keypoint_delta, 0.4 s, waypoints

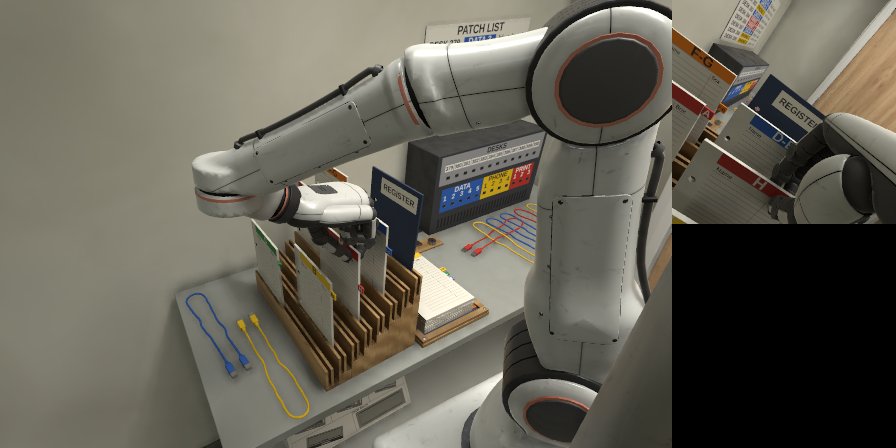R 21 430 598, 27 95 16, 81 -31 49, 0, tips 22 56 176, 35 76 178, 10 77 178, -14 60 79, -31 60 72. Base. Camera 705, -1 53 85, 100 1 0

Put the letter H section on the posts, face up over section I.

R512487509475506482483508488t503527489i496485494m498487493r500500499l501500500
